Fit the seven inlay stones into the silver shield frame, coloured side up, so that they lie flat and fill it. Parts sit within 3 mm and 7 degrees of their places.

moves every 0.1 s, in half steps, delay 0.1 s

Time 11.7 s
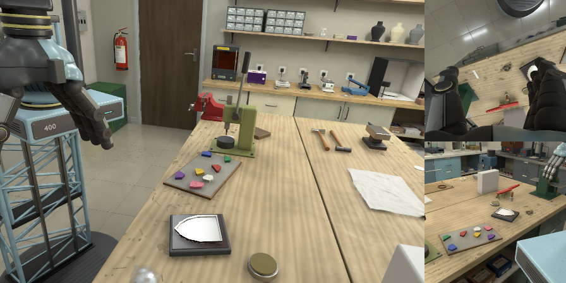C522 R436549355500600500554500584152t500408676i530590678m500590678r470590678e377425437

hold
Ri500503499r500503499
Ri500513494r500513494
Ri500520490r500520490
Ri500527483r500527483
Ri500521485r500521485
Ri500513489r500513489
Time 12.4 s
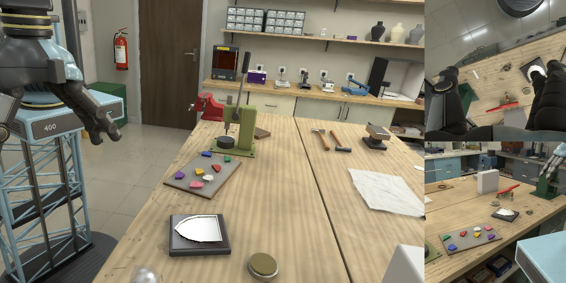C522 R436549355500600500554500584152t500407676i530615665m500590678r470615665e377425437

Ri500507494r500507494
hold
hold
R502500506t500504500m500497500
R507502515500498500500t500507500m500493500
R518504530500496500500t500510500m500490500
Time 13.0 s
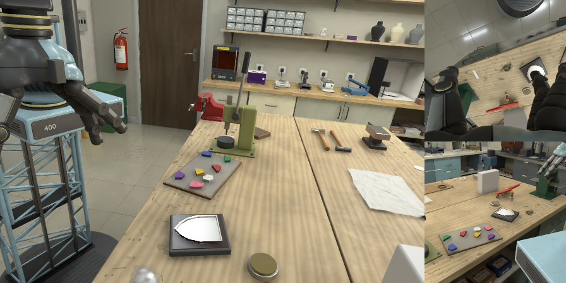C522 R436549356500600500554500584152t500408676i530625657m500589678r470625657e377425437

R526504543500496500500t500510499m500490499
R536506561t500509499m500490499
R545508577500498500500t500508500m500490500
R554510588500496500500t500507500m500490500
R557512594t500507500m500490500
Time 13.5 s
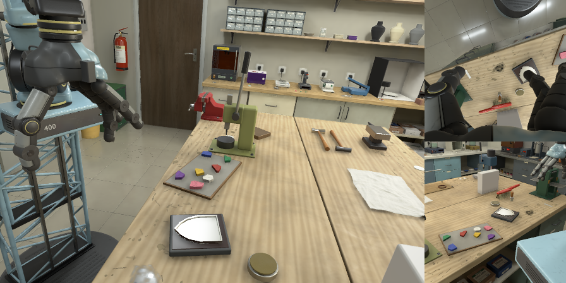C522 R444551368500600500552500585126t500423676i530625657m500573678r470625657e379423443

R556512597500496500500t500507500m500489500
R556512597502496499500t500507500m500489500
R558512595502496499500t500508500m500489500
R557514594502496499500t500508500m500489500
R557514594t500509499m500489497
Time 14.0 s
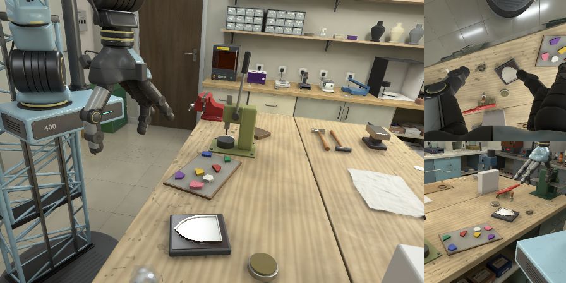C522 R458554392500600500550500587100t500433676i530625657m500556678r470625657e382422451

R555514595502496499500t500509500m500488492
R555514595t500509500m500489488
R558514595502496499500t500509500m500490486
R558514595502496499500t500509499m500491490
R558514595t500510495m500496495
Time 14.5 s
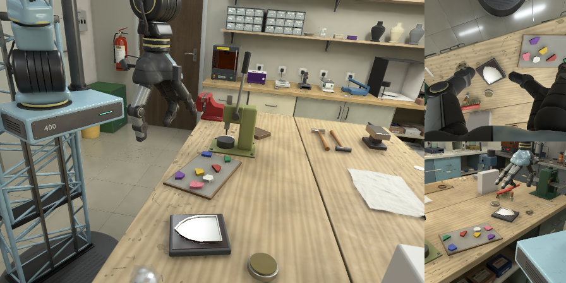C522 R472558416500600500547500588069t500445676i530625657m500537665r470625657e386422454

R555516595500496500500t500511490m500497499
R555516595t500511486m500497500e534510487
R555516595502496499500t500510486e538512486
R555518592502496499500t500509491
R557518594502496499500t500503502i500498502m500493498r500498502
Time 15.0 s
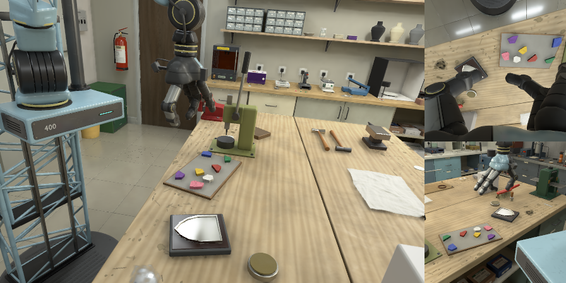C522 R486562440500600499545501589044t500463662i530625657m500530661r470625657e395423453

R558520595502496499500t500495504i500500501m500500499r500500501
R555522592t500498499m500501500
R553522589502496499500t500502497
R546522579502496499500t500504497
R538522565502496499500
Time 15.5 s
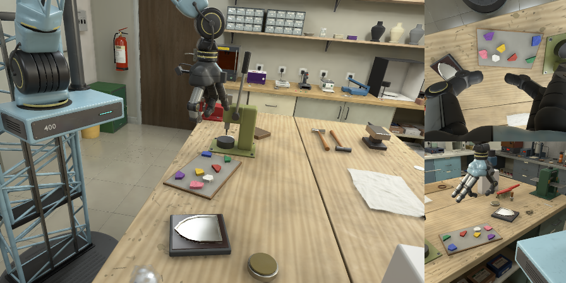C522 R500567463500600499542501591041t500465659i530624658m500529660r470624658e409428452

R526520546t500503499m500499499
R516518528502496499500t500502500m500501500
R507512515t500501500m500501500
R502506506
R500502500
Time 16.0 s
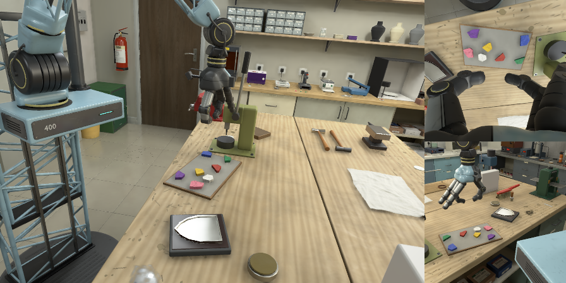C522 R506572474500600500539500592038t500468658i530624658m500529660r470624658e418432452

hold
hold
hold
hold
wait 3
R503510503500512500500t500504500m500497500
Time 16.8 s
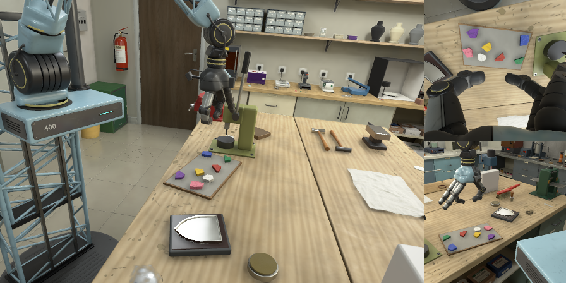C522 R506572474500600500539500592038t500468658i530624658m500530660r470624658e418432452

R507522505500524500500t500505500m500495500
R514540507500538500500
R518554508500546500500t500503498i500500499m500495498r500500499
R519566510500550500500t500499500i500501499m500499500r500501499
R520572512500552500500t500499500m500499500
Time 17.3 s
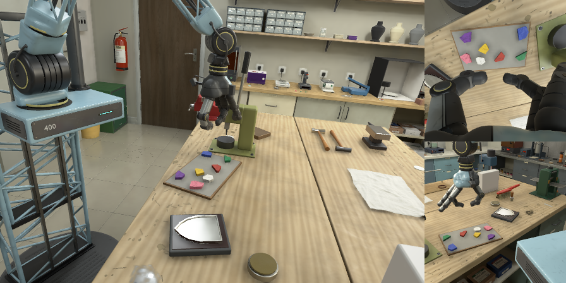C522 R509579475500600500560500580029t500473658i530623659m500525659r470623659e424435453

R519574510499552498500t500503499i500501499m500493498r500501499
R519574510499550498500t500501500i500503497m500500501r500503497
R516570507499542498500i500504496m500502501r500504496
R512564505500532500500
R507548502500522500500
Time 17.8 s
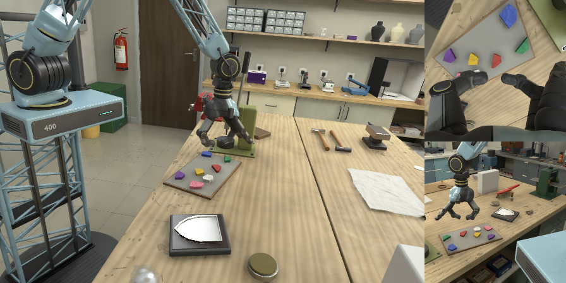C522 R514598478500600500588500547026t500473657i530621660m500523659r470621660e439443458

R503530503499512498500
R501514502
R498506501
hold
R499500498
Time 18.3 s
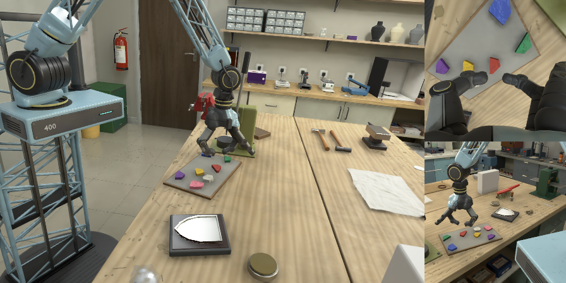C522 R515605479500600499593500538028t500473658i530621660m500524660r470621660e445447460

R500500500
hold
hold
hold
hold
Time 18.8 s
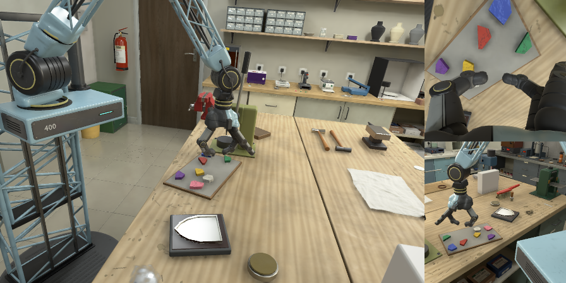C522 R515605478500600499593500538028t500473658i530621660m500524660r470621660e445447460

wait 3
R492502507
R483504517
R472506529502494499500
R466510537503488497500
R461512541503486497500
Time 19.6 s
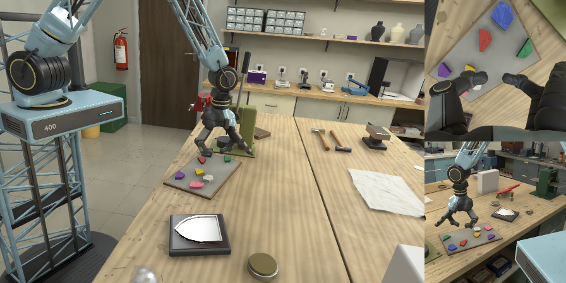C522 R513606481500600499593500538028t500473658i530621660m500524660r470621660e444446461

R460514542502486496500
R461516541502486496500
R464520538503486497500
R474520528503488497500
R483518517503490497500
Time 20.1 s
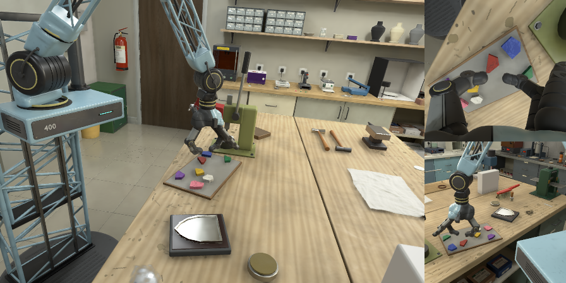C522 R502610492503600502587496550028t500473658i530621660m500524660r470621660e443444466

R491512508
hold
R500502500
hold
hold
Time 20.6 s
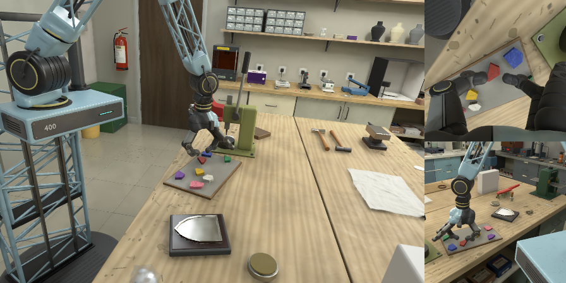C522 R500613494504600503584495554028t500473658i530621660m500524660r470621660e444445466

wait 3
R500508500
R499516498
R499522498
R500522497
R500516500
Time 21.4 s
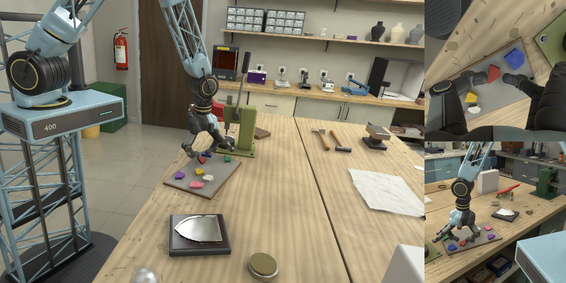C522 R500615494504600503584495554028t500473658i530621660m500524660r470621660e446446467

R500510500
hold
hold
R500500500t500502500i500503497m500499500r500503497
Rt500505500m500495500
hold
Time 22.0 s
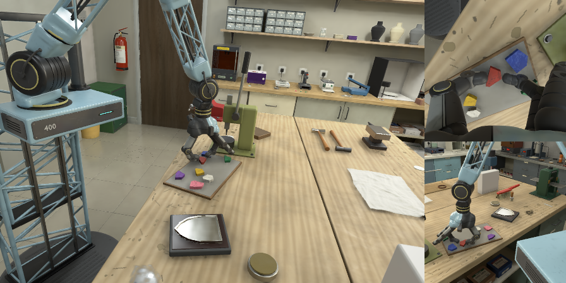C522 R500618494504600503584495554027t500473658i530621660m500524660r470621660e448448467

Rt500504500i500504496m500495500r500504496
Rt500499499i500504496m500499499r500504496
Rt500500499i500502499m500497498r500502499
Ri500499500r500499500
Rt500502499i500498501m500497499r500498501
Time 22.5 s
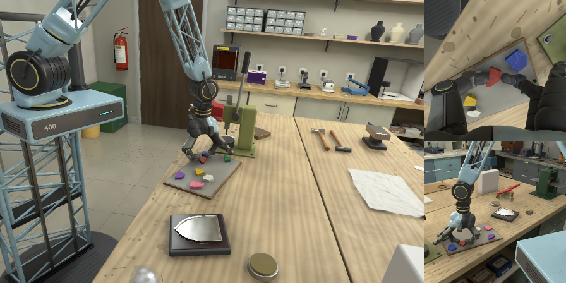C522 R500618494504600503584495554022t500476658i530620661m500521660r470620661e448448468

Ri500495504r500495504
Ri500494505r500494505
Ri500493505r500493505
Ri500496503r500496503
R500494500
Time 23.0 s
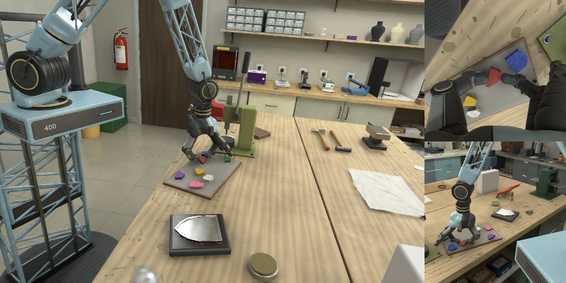C522 R500618494504600503584495554022t500476658i530614666m500521660r470614666e448448468

R499484498i500498501r500498501
R501470492500494500500
R502456480500482500500
R503448458500474500500
R502448432500468500500e454472455
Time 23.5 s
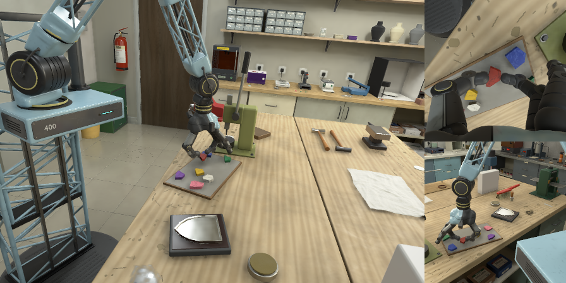C522 R500613492504600503581495558022t500476658i530610668m500521660r470610668e444445465

R503458411500468500500e458478457
R505470401500468500500e465488443
R505484393498468501500e473502426
R504492388500466500500e478508422
R503498387500466500500
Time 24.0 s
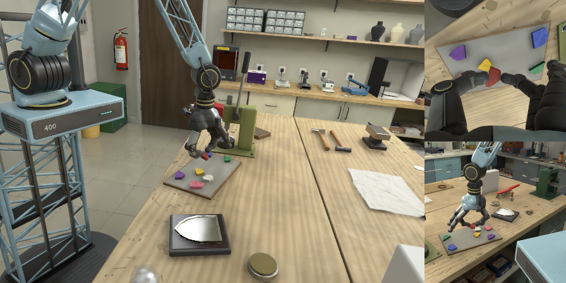C522 R501603471503600504562495578022t500476658i530610668m500521660r470610668e434441450

R503500387500466500500
R505500385500468500500
R505500385498468501500
R504500388498468501500
R504500388500466500500
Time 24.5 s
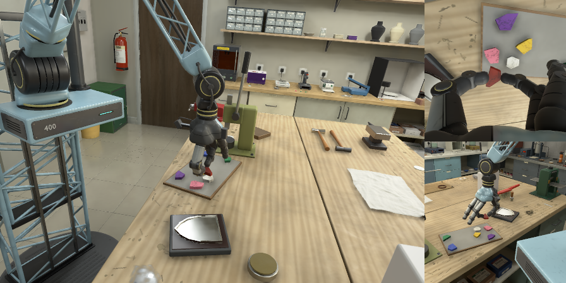C522 R502603442502600505536495593022t500476658i530610668m500521660r470610668e428445430

R505500385500466500500
R505500385500466500500
R504502388500466500500
R504500388499468498500
R504502388499468498500
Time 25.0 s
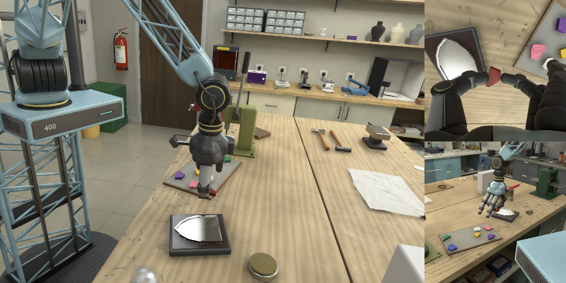C522 R504603414500600506507494600022t500476658i530610668m500521660r470610668e422453411

R504504394499466498500
R505510404498466501500
R503518421498470501500
R501524446500476500500
R502524472499484498500
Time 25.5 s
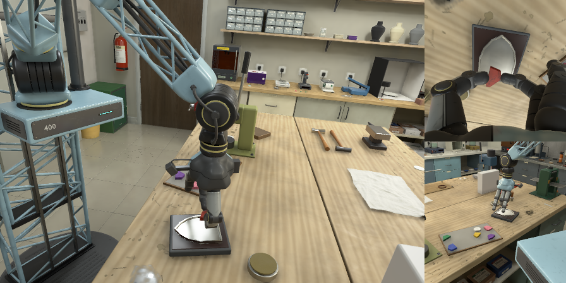C522 R505605388498600506478494597022t500476658i530610668m500521660r470610668e418463397

R501518489499490498500
R502512499
hold
hold
hold
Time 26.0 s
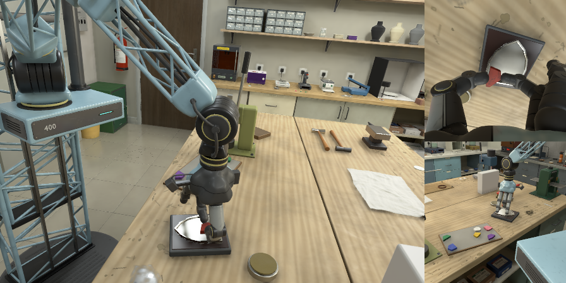C522 R505609384498600506470494595022t500476658i530610668m500521660r470610668e418467393

hold
hold
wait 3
R500510500500498500500
R501520502
R501522502500498500500
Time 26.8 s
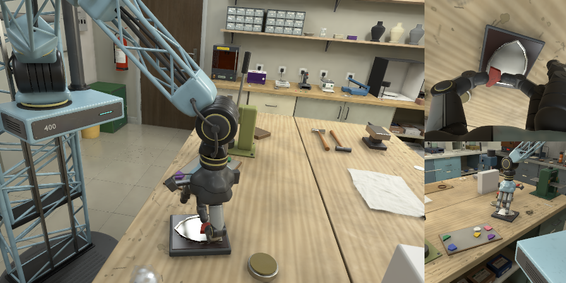C522 R505609385498600505469494595022t500476658i530610668m500521660r470610668e419467393

R500518500
R497514500
R500512500
R502508499
R502504499
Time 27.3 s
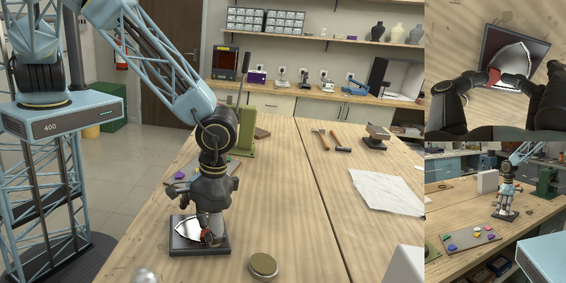C522 R505614385498600505468494595022t500476658i530610668m500521660r470610668e420469392

R500502497
R502502499t500501500
Rm500499500
Rt500499500m500501500
hold
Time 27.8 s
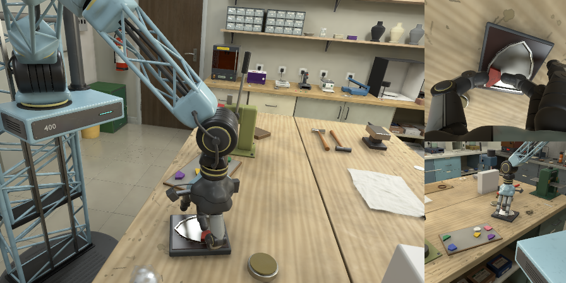C522 R506615384498600505469494595022t500476658i530610668m500521660r470610668e421470392

Rt500498500m500502500
Ri500506496m500503500r500506496
Ri500510493m500502500r500510493
Ri500511492r500511492
Ri500508493r500508493
Ri500505496r500505496
Ri500503497r500503497
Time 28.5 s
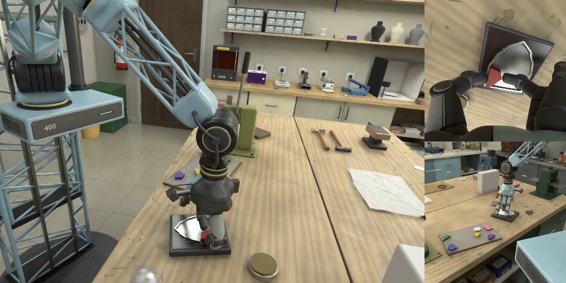C522 R506615384498600505469494595027t500474658i530621660m500524660r470621660e421470392

hold
hold
R498488501t500497500m500504500
R500476506500498500500t500495500i500503497m500505500r500503497
R500462516499492498500t500496500i500503497r500503497
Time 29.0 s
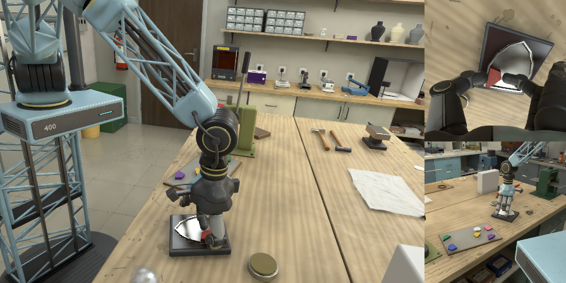C522 R505614384498600505469494595028t500473658i530619662m500525660r470619662e421470392

R502456533499482498500i500503497r500503497
R501456560498478501500i500503497r500506494
R500462587498476501500i500503497
R502476607500476500500
R500486613500476500500i500505496
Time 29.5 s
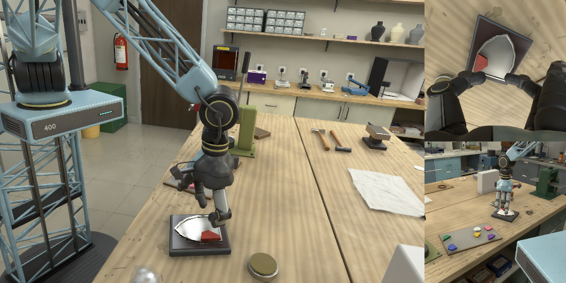C522 R506604395498600504456496589036t500469657i530616664m500529660r470618663e419462398

R499496616500478500500
R501498618500478500500i500506495
R502498619500476500500i500505496
R500498616500476500500i500505496e524490535
R501500618502476499500
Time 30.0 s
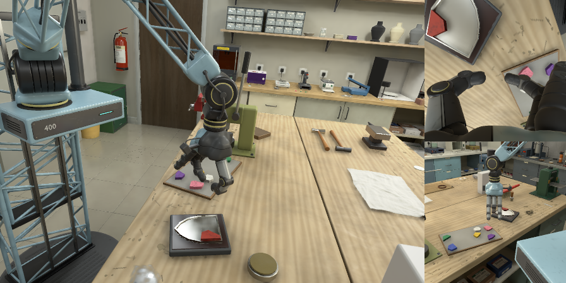C522 R506603425498600502438497579036t500469658i530621660m500529660r470619662e424455409

R501500618502478499500
R501500618500476500500i500502498
R501500618500476500500
R501500618502476499500
R500500616502478499500
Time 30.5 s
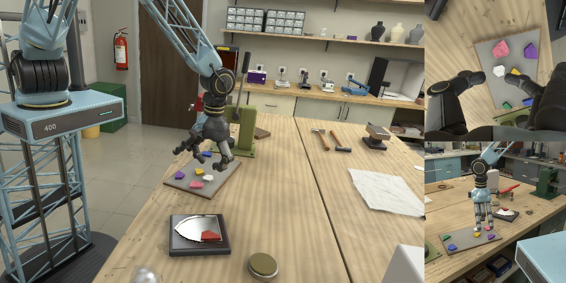C522 R506603454498600501423498564036t500469658i530623659m500529660r470619662e432453420

R501500618500478500500
R501500618500476500500
R499502619502476499500
R498504615502476499500
R499512609500478497500
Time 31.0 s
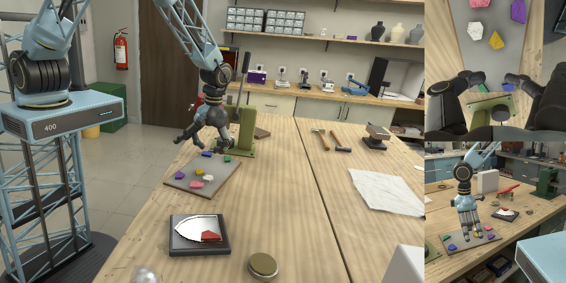C522 R506603484498600501412498547036t500469658i530623659m500529660r470619662e441454433

R499522601499478498500
R500532579500476500500
R500538555502478499500
R501534528502484499500
R499526514502490499500
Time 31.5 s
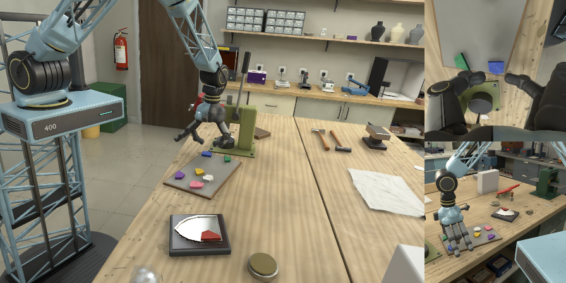C522 R506609506499600500404499528036t500469658i530623659m500529660r470619662e453459444

R500514506
R500508500
hold
hold
R499500498500498500500
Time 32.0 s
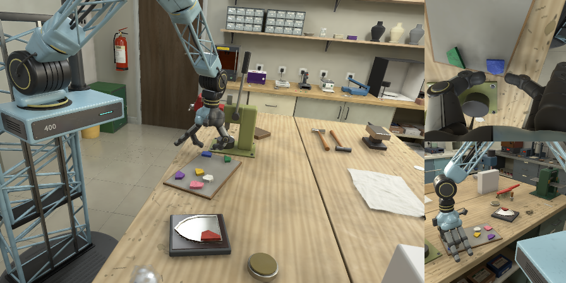C522 R506613508500600500403499524036t500469658i530623659m500529660r470619662e456461445

hold
hold
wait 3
R499506498
R499514496
R497520497
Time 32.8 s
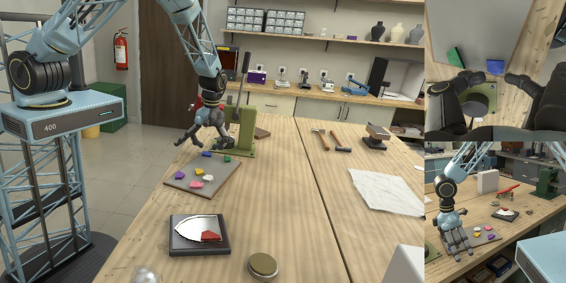C522 R505613508500600500403499523036t500469658i530623659m500529660r470619662e456462445

R499520498
R499514498
R500508500
hold
R500502500
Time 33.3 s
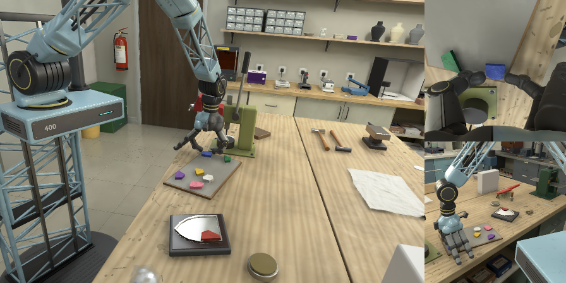C522 R505618508499600500403499523036t500469658i530623659m500529660r470619662e458464445

hold
Rt500504500i500502498m500496500
Rt500505500m500495500
Rm500495500
Rt500499500m500499500
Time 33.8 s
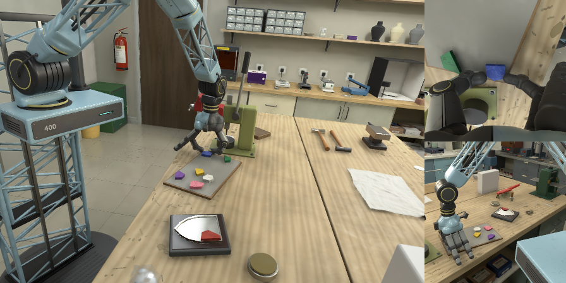C522 R505618508500600500403499523031t500472658i530622659m500526661r470619662e458464445

Rt500500499i500501499m500497498r500504496
Ri500498501r500502499
Rt500502499i500497502m500497499r500501500
Ri500498502r500499500
hold
Ri500502498r500499501
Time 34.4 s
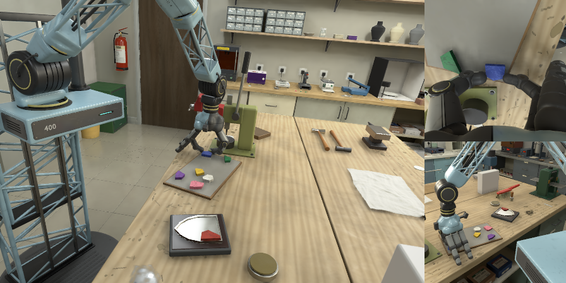C522 R505618508500600500403499523031t500471658i530615665m500525660r470617664e458464445

hold
R500498500
R499488498
R499476496500502500500
R501462486500512500500
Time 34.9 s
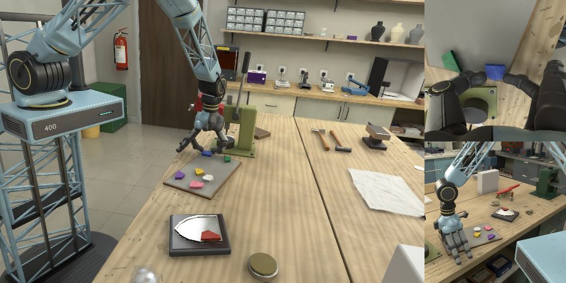C522 R505617508499600500403499523031t500471658i530612668m500525660r470617664e458463445

R502450472500524500500
R501448446500540500500
R500452423500554500500e445458473
R500464408498566501500e448462473
R500476402498572501500
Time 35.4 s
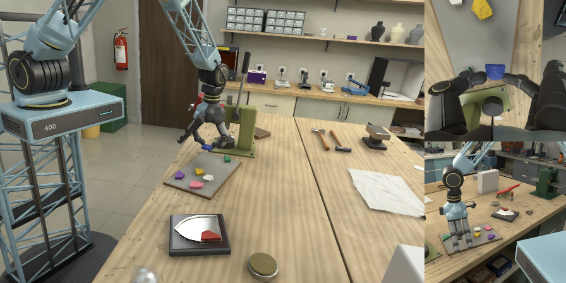C522 R505605495500600500415500553031t500471658i530611668m500525660r470617664e447454441

R502488401498574501500
R501494399500574500500
R502498398500576500500
R501500397498576501500
R501500399498574501500
